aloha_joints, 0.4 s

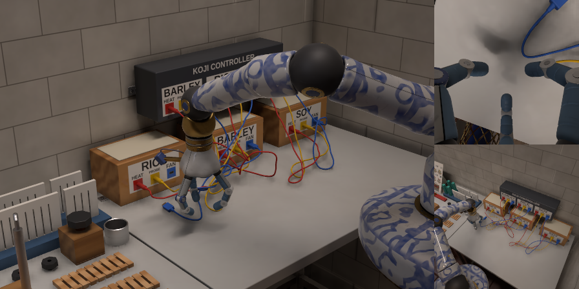R joints -65 62 -55 83 53 63 81, 515 295 857, 1 -1 -100, 15 -99 1, 55, tips 0 -35 138, 31 18 137, -31 18 138. Torso joints 536. Base. Camera -496 1108 1548, 70 -60 -38, -65 -76 -1
[-1.139, 1.081, -0.952, 1.453, 0.931, 1.096, 1.422, 0.39, 0.000, -0.035, 0.138, 0.031, 0.018, 0.137, -0.031, 0.018, 0.138, 0.536, 0.000, 0.000, 0.000]

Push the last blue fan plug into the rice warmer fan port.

[-1.187, 1.092, -0.972, 1.481, 0.914, 0.930, 1.327, 0.20, 0.000, -0.023, 0.133, 0.018, 0.011, 0.133, -0.019, 0.011, 0.133, 0.536, 0.000, 0.000, 0.000]
